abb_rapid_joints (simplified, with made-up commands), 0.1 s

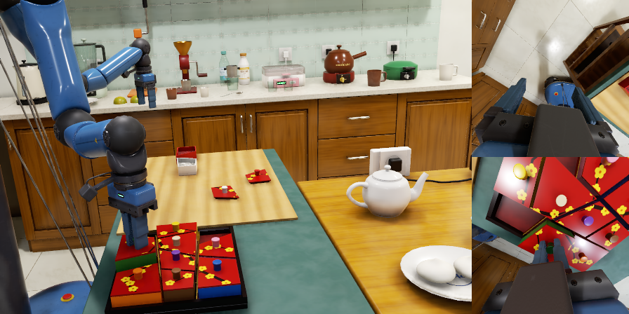R joints 89 13 91 0 -105 -105, 83 -652 84, -1 0 -100, 26 -97 -1, 16. L joints 10 24 92 0 -115 -10, 555 298 167, 0 0 -100, 0 -100 0, 94. Torso joints 694. Base. Camera -232 -1492 531, 53 79 -31, 82 -57 -5
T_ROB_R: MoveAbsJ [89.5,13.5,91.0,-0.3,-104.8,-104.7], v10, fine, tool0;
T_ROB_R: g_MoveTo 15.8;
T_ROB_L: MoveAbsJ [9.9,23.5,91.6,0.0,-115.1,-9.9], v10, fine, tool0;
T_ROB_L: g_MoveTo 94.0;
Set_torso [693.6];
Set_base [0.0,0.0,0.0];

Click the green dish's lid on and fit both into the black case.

T_ROB_R: MoveAbsJ [89.6,12.9,88.9,-0.1,-101.6,-104.8], v150, fine, tool0;
T_ROB_R: g_MoveTo 0.0;
Set_base [0.1,0.1,0.0];
